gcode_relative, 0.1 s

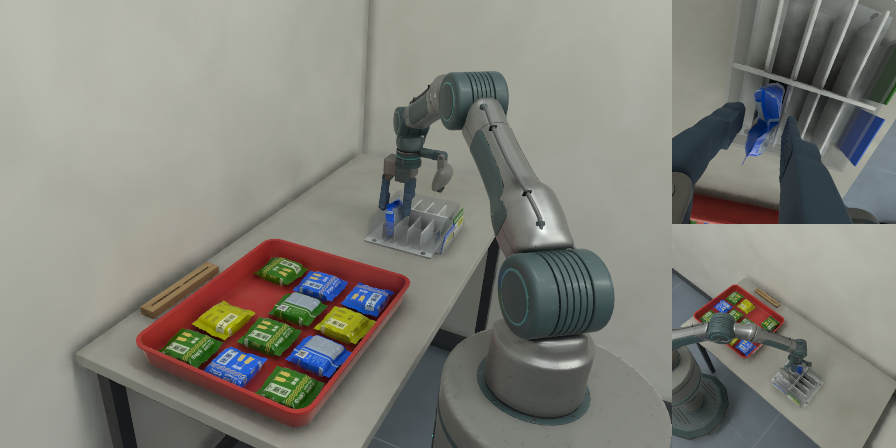R 519 -519 82, 0 1 -100, -100 -8 0, 48. Base. Camera -74 763 770, 47 -75 -46, -84 -54 2

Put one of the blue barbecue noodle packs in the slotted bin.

G91 G1 X1.3 Y0.1 Z0.2
